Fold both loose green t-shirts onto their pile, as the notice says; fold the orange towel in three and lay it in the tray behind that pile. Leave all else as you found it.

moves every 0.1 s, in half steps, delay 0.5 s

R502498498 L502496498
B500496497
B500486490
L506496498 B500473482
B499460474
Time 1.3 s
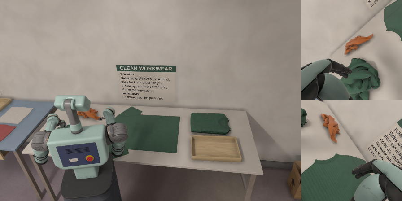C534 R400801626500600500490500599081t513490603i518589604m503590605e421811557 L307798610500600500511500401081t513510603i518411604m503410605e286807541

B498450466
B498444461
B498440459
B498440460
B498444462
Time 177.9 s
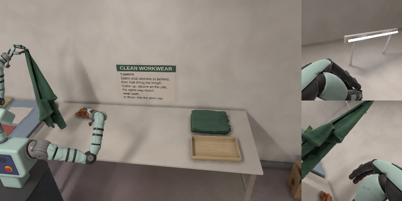C534 R363770614460579546448439560055t513506604i517573606m504573606e379794527 L267642647578526556479596484000t512469605i518456606m503459607e205721603

hold
hold
hold
hold
hold
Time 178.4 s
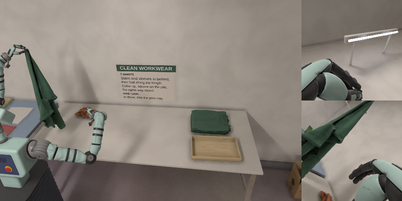C534 R363770614460579546448439560055t513506604i517573606m504573606e379794527 L267642647578526556479596484000t512469605i518456606m503459607e205721603

hold
hold
hold
hold
hold
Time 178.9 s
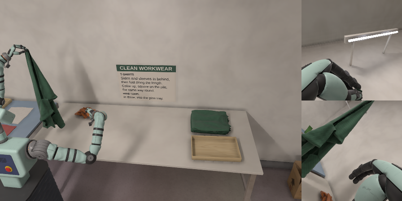C534 R363770614460579546448439560055t513506604i517573606m504573606e379794527 L267642647578526556479596484000t512469605i518456606m503459607e205721603

hold
hold
hold
hold
hold
hold
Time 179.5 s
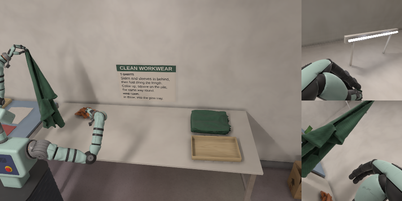C534 R363770614460579546448439560055t513506604i517573606m504573606e379794527 L267642647578526556479596484000t512469605i518456606m503459607e205721603

hold
hold
hold
hold
hold
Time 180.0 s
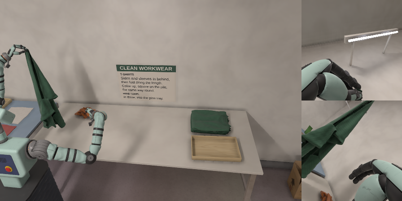C534 R363770614460579546448439560055t513506604i517573606m504573606e379794527 L267642647578526556479596484000t512469605i518456606m503459607e205721603

hold
hold
hold
hold
hold
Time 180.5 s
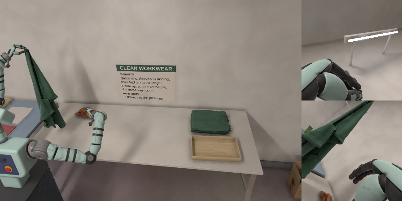C534 R363770614460579546448439560055t513506604i517573606m504573606e379794527 L267642647578526556479596484000t512469605i518456606m503459607e205721603

hold
hold
hold
hold
R477480513504494504500
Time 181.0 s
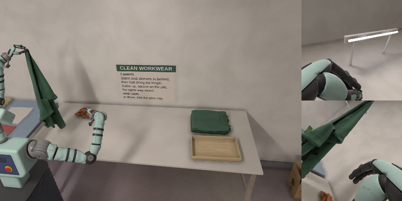C534 R363770614460579546448439560055t513506604i517573606m504573606e379794527 L267642647578526556479596484000t512469605i518456606m503459607e205721603

R456464528506488506500
R450460533508486508500
R450460533508486508500
R450460531508486508500
R452460531508488508500
R452460531508488508500
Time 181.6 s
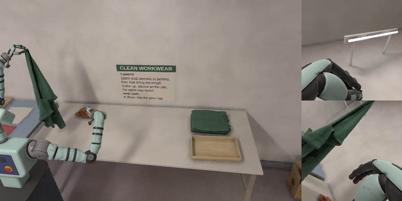C534 R360767616457577546448437557055t513506604i517573606m504573606e378794529 L267642646578526557479596485000t512469605i518456606m503459607e205721603

R452460531508486508500
R450460531508486508500
R450460531508488508500
R450460531508488508500
R454462530508488508500
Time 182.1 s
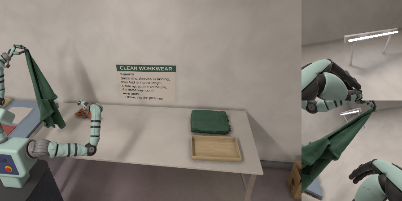C534 R347757625445571544446429546055t513506604i517573606m504573606e376791542 L267642647578526557479596484000t512469605i518456606m503459607e205721603

R471476516506492504500
R490490503
hold
R498496496
hold
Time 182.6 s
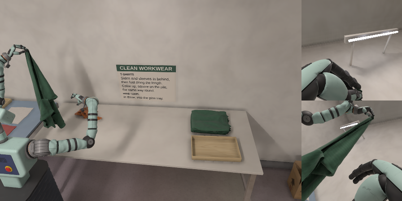C534 R332746636433563540447422533055t513506604i517573606m504573606e369786560 L267642647578526557479596484000t512469605i518456606m503459607e205721603

hold
hold
hold
hold
hold
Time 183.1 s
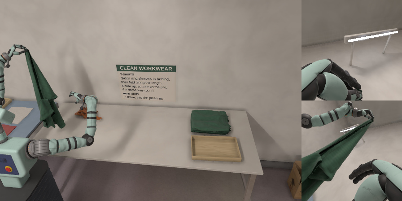C534 R331745636433562540447421532055t513506604i517573606m504573606e368785561 L267642646578526557479596485000t512469605i518456606m503459607e205720603

hold
hold
hold
hold
hold
hold
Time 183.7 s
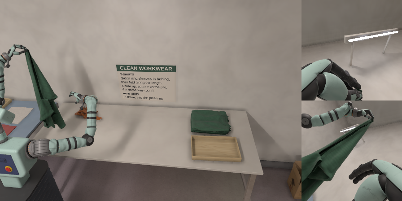C534 R331745636433562540447421532055t513506604i517573606m504573606e368785561 L267642647578526556479596484000t512469605i518456606m503459607e205720603

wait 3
R486506505486498503500t500501500i500501500
R473516515472494506500t500507500i500497500m500498500
R467518518466492508500t500501500i500499500
R467518516466492508500t500505500i500498500
R467518516468494508500t500498500
R467520516468494508500
R467520516466494508500
R467520516466494506500
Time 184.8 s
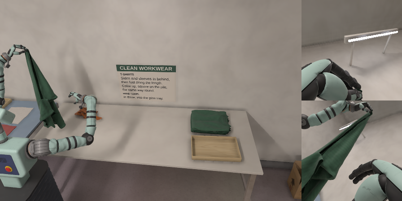C534 R328747638429564529448425541051t513509604i517572606m504573606e368784562 L267642646578526557479596485000t512469605i518456606m503459607e205720603

R467518516468492506500
R467520516468492508500
R469520516466494508500
R469520516466494508500
R467520516468494508500e464500532
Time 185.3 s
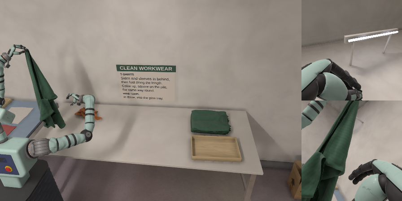C534 R318754643423563500450440562051t513508604i517571606m504572606e364780569 L267642647578526557479596484000t512469605i518456606m503459607e205720603

R467522516468494506500e456504536
R467522516466494506500e456502534
R467522516466492508500e452500533
R467522516468492508500e452498531
R467522516468494506500e452494529
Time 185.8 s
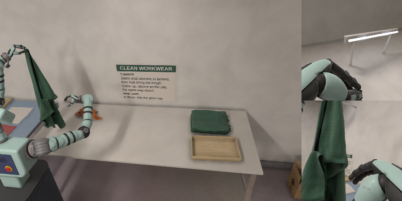C534 R310761648419553475449458575051t513508604i517571606m504572606e357778576 L267642647578526557479596484000t512469605i518456606m503459607e205720603

R467522514468494506500e448490529
R467522514468494508500e446484529
R465522514466494508500e446476531
R467520512468492506500e444462531
R480512505482496503500e463470520
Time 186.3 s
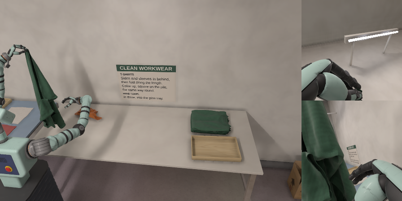C534 R302767652418537456446478581051t513507604i517571606m504572606e348779583 L267642647578526556479596484000t512469605i518456606m503459607e205720603

Re486488507
R498496494
hold
hold
hold
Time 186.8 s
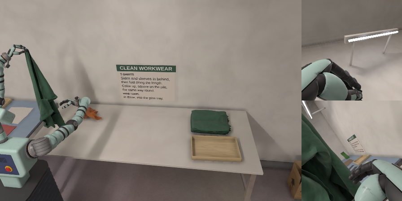C534 R294773657420514442441500581051t513507604i517571606m504572606e333773591 L266642647578526556479596484000t512469605i518456606m503459607e205720603

R498496494
R498496492
hold
hold
hold
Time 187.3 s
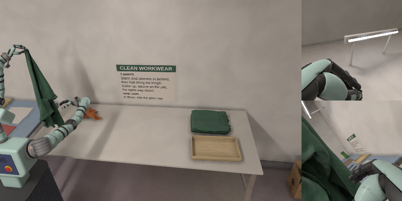C534 R294773656420515442441500581051t513507604i517571606m504572606e332773591 L267642647578526556479596485000t512469605i518456606m503459607e205720603

hold
hold
hold
hold
hold
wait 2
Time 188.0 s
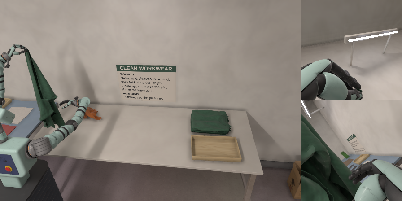C534 R294773656420515442441500581051t513507604i517571606m504572606e333774590 L267642647578526556479596484000t512469605i518456606m503459607e205720603

R485498483
R471500472
R468500468e499554484
R468498470e493544486
R468500470e495538486
R468502470e497534488
R467500472
R469500472
R469500472
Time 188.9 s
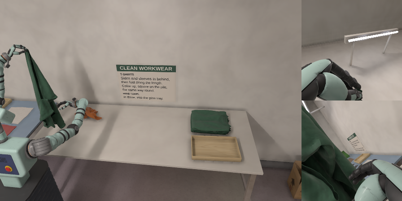C534 R289773652420515442442500581051t513507604i517571606m504572606e334784587 L267642647578526556479596484000t512469605i518456606m503459607e205720603

R471500474
R481498483
R492498492
hold
hold
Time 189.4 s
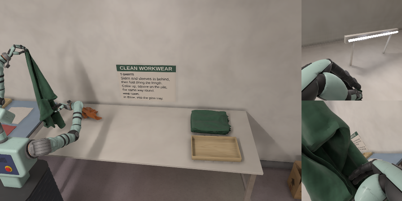C534 R281774645420515442442500581051t513507604i517571606m504572606e334794582 L267642647578526556479596484000t512469605i518456606m503459607e205720603

hold
hold
R498498498
R500498500
hold
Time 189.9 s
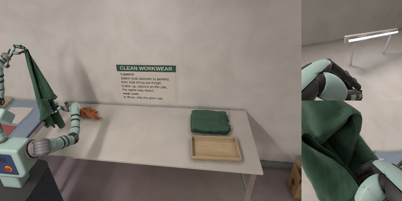C534 R277775642420515442442500581051t513507604i517571606m504572606e333798580 L266642647578526556479596484000t512469605i518456606m503459607e205720603

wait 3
Rt500505500i500496500m500495500
hold
Rt500505500m500495500
Rt500504500i500495500m500495500
Rt500504500m500494500
Rt500504500i500495500m500494500
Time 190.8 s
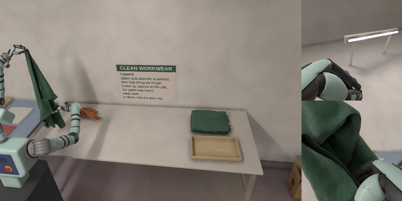C534 R277775642420515442441500581051t513508604i517571606m504571606e333797581 L267642647578526556479596484000t512469605i518456606m503459607e205720603

Rt500504500i501494500m500494500
Rt500504500i501494500m500494500
Rt500504500i500494500m500494500
Rt500504500i500494500m500494500
Rt500504500i500493500m500494500
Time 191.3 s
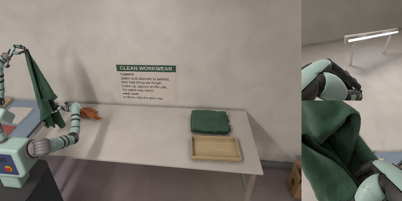C534 R277775642420515442441500581038t513514605i517565606m504564606e333797581 L267642647578526556479596484000t512469605i518456606m503459607e205720603

Rt500505500i500493500m500494500
Rt500505500i500493500m500494500
Rt500505500i500493500m500494500
Rt499505500i500493500m500494500
Rt499505500i500493499m500494499
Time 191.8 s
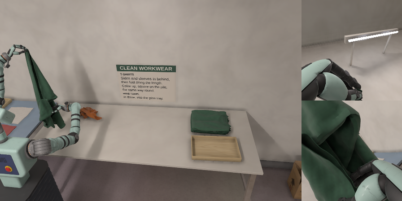C534 R277775642420515442441500581022t513520605i518556606m504554606e333797581 L267642647578526556479596484000t512469605i518456606m503459607e205720603

Rt500505500i500492498m500494499
Rt500506500m500494500
Rt500506500i500496499
Rt500507500
Ri499498499m500498499
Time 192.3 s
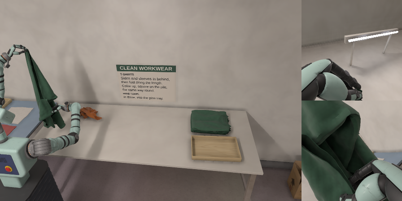C534 R277775642420515442441500581006t513527605i518546606m504545606e333797581 L267642647578526556479596484000t512469605i518456606m503459607e205720603

Rt502520492i498488494m500492495
Rt504535482i496478488m501487492
Rt507544471i496471481m502484489
hold
hold
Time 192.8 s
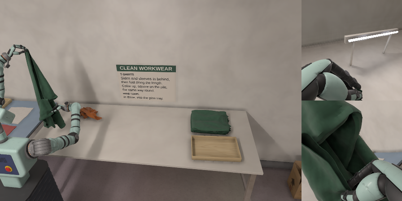C534 R277775642420515442441500581000t513530606i519541605m504540607e333797581 L267642647578526556479596484000t512469605i518456606m503459607e205720603

Ri495473482
hold
hold
R516482493504504494500 L484498497500498500500
R535466490511510491500 L468498496
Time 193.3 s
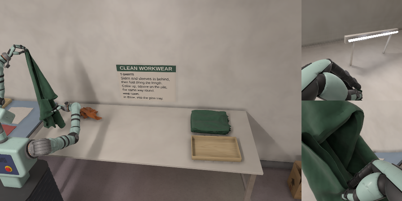C534 R277775642420515442441500581000t512532605i518540605m503539606e333797581 L267642647578526556479596484000t512469605i518456606m503459607e205720603

R541462490513514489500 L464498496500498500500
R541462490513514489500 L464498496500496500500
R543460490513512489500 L464498498
R543462490513512489500 L464498498500498502500
R541462490513512491500 L464498498500498502500
R541462490513512491500 L462498496500496500500
R541462490513512489500e524482495 L464498496
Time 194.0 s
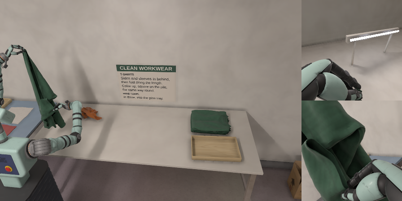C534 R284769641417525450448498585000t513532605i518540605m503539606e341795579 L261642647577527558479596484000t512469605i518456606m503459607e201722604

R539460490513512489500 L464500498500498502500
R537454488515514489500 L462504498498496502500
R535448486515516487500 L462506498498494502500
R535444484517516485500 L462508498498494504500
R535444484517516485500 L462508498498496504500
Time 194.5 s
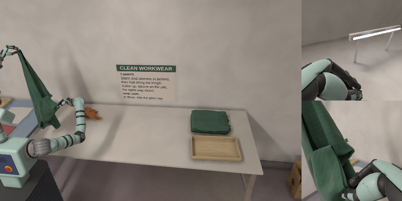C534 R296760640415539464458492590000t513532605i518540605m503538605e350790576 L251643647575527560479596483000t512469605i518456606m503459607e196723605

R533446484515516487500 L460508498496496504500
R533446484515516487500e518470495 L460508498496494504500
R533444486517516487500 L462510498498494504500e486510503
R533444486517516487500 L462510498498494504500
R533446484517516485500 L462508500496494504500
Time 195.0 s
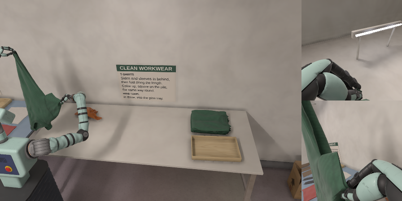C534 R307748637417554483470483594000t513532605i518540605m503538605e359782574 L241645647572530563477595480000t512469605i518456606m503459607e189725605

R533448484515516485500 L462508500
R533446484515516487500 L460508498498496502500
R531446484517516487500 L462510498496494504500
R523444485517518485500e506468500 L470516496496494506500
R515444487517518487500 L476522497496494506500
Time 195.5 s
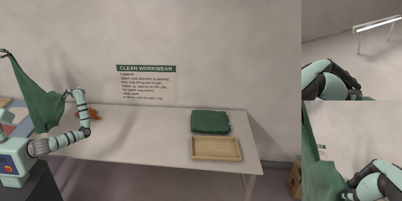C534 R317734635424565505482472594000t513532605i518540605m503538605e365773571 L231649648568535565475594476000t512469605i518456606m503459607e183726606

R511444489517516487500m502486491 L478524497494494504500
R509444488517516485500 L480524497494494506500
R509444488517516485500 L480526495494496506500
R511444487517516487500 L478526495494496506500
R511446487517518487500 L480524495494496506500
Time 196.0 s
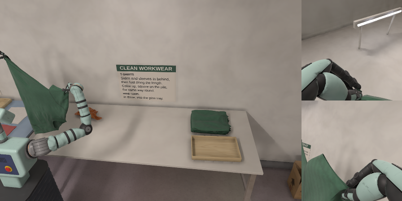C534 R325720632436572527492459591000t513532605i518540605m503538605e368763569 L222653648563539567473592472000t512470605i518456606m503459607e177729605

R511446489517518487500e492468508 L480524497494494506500
R511446489517516487500 L480526497494494506500
R509446488517516485500 L480526497494496506500
R511446489517516485500 L480524495494496504500
R509446488517516487500 L480526495494494504500
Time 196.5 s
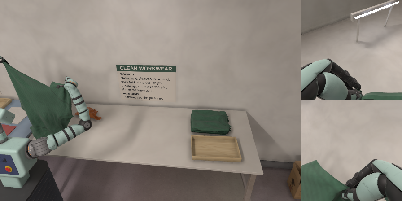C534 R329705630451574547499446584000t513532605i518540605m503537605e369752568 L216661648558546567470589465000t512470605i518456606m503459607e171733605

R503444490517518487500 L486534497494494506500
R496442494517518487500 L494542498494496508500
R494444496517516485500 L496544498492498506500
R494444496517516485500e475470517 L496546498492498506500e490530501
R492444496517516487500 L496546498492498506500e492532502
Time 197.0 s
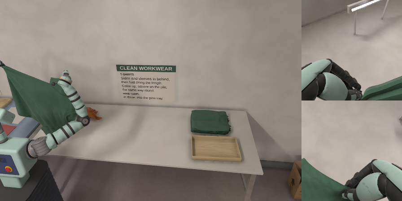C534 R333691628470571564504434575000t513533605i518540605m503537605e368743568 L211669648552552567469585458000t512470605i518457606m503459607e165738604

R494444496517516487500 L496544498492496506500e486528497
R494444496517518485500 L498544498492496506500e484526495
R494446494517516487500 L498542496494498506500
R496466494510510493500 L498526496496498504500
L498506498
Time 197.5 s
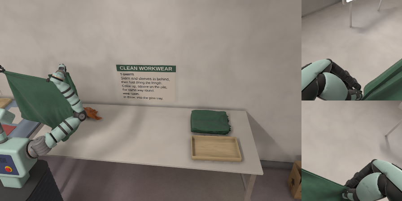C534 R333677628488564576505424564000t513533605i518540605m503537605e363735570 L209681648547558566466581453000t512470605i518457606m503459607e161744604

hold
R502498498502500500500
hold
hold
hold
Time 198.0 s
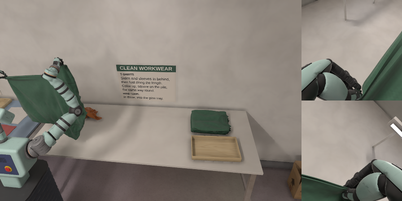C534 R332664628506554584504416553000t513533605i518540605m503537604e358727572 L208693648543564564465577447000t512470605i518457606m503459607e157751602

hold
hold
hold
hold
hold
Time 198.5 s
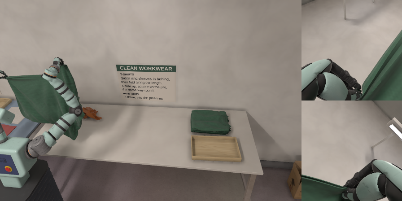C534 R332664628506553585504415553000t513533605i518540605m503537604e358727572 L208693648543564563464577447000t512470605i518457606m503459607e157751602

B500496500
B500489500
B501482500
L514494495500500502500 B501475499
B501467499
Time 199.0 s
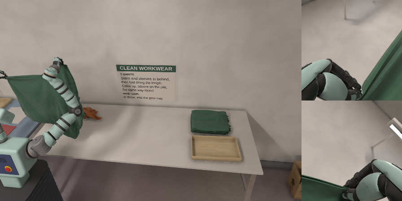C534 R332664628506553585504415553000t513533605i518540605m503537604e358728572 L208693648543564564464577447000t512470605i518457606m503459607e157751602

B502460499
B502454498
B502448498
B502443498
B502440498
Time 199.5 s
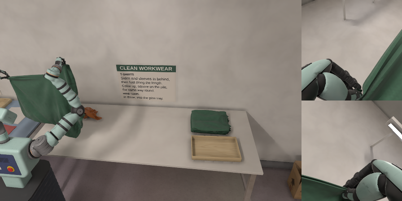C534 R340664627507553585504415553000t513533605i518540605m503537604e370728571 L217693648543564563464576446000t512470605i518457606m503459607e169750601

L504496494 B502436498
B503433498
B503431498
B503429498
B503429498
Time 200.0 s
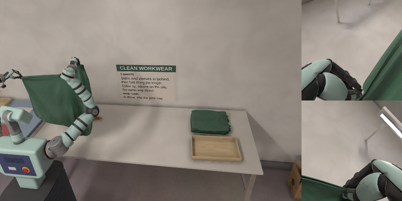C534 R369664624507553585504415553000t513533605i518540605m503537604e399728567 L246693645543564563464576447000t512470605i518457606m503459607e199751599

B502430498
B502431498
B503434498
B503437498
B502441498
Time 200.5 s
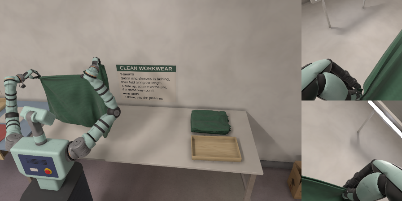C534 R404664620508553585505415553000t513533605i518540605m503537604e429728563 L281693641544564563463576447000t512470605i518457606m503459607e229751596

B502445499
B502450499
B501456498
B501463499
B501469499
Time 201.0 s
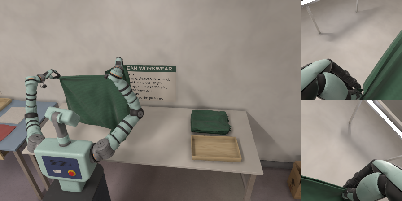C534 R446664614508553585505415553000t513533605i518540605m503537604e473728557 L323693636544565562463576447000t512470605i518457606m503459607e273751591

B501476499
B501484500
B501492500
hold
hold
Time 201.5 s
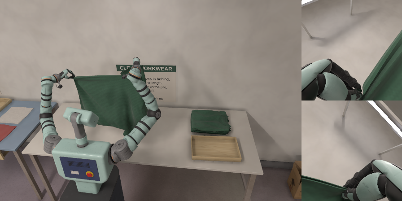C534 R470664610508553585506415553000t513533605i518540605m503537604e493727554 L347692634544565562462576447000t512470605i518457606m503459607e293751589

hold
hold
hold
hold
hold
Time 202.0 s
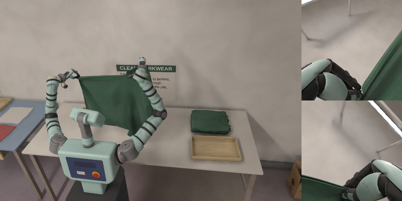C534 R477664610509553584506415553000t513533605i518540605m503537604e500727553 L354693633544565562462576447000t512470605i518457606m503459607e301751588

hold
hold
hold
hold
hold
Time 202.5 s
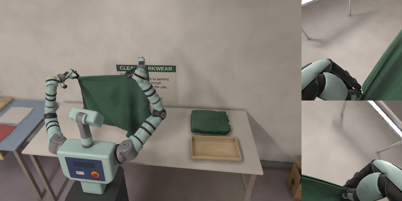C534 R477664609509553584506415553000t513533605i518540605m503537604e500728553 L354693633544565562462576447000t512470605i518457606m503459607e301751589

hold
hold
hold
hold
hold
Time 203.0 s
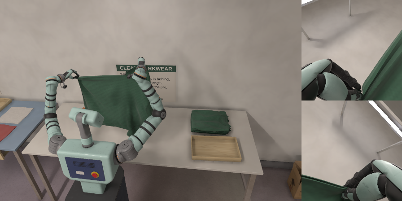C534 R476664610509553584505415553000t513533605i518540605m503537604e500728553 L353693633545565562463576447000t512470605i518457606m503459607e301751588

L500496496
hold
B505500500
B516499500
B529497501
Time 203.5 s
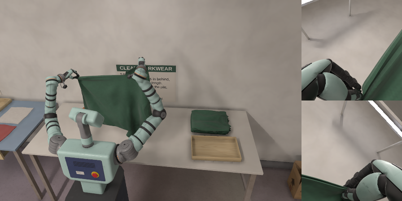C534 R476664610509553584505415553000t513533605i518540605m503537604e500728553 L353693633545565562463576447000t512470605i518457606m503459607e301751589

B540497502
B548497502
B552496502
B551496502
B546497501
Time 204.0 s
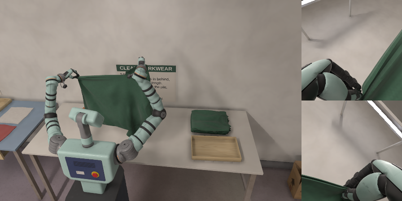C534 R477663611509552585505415552000t513533605i518540605m503537604e502728560 L354692635545564563463577448000t512470605i518457606m503459607e303751595

B536497501
B524498501
B511499500
hold
hold
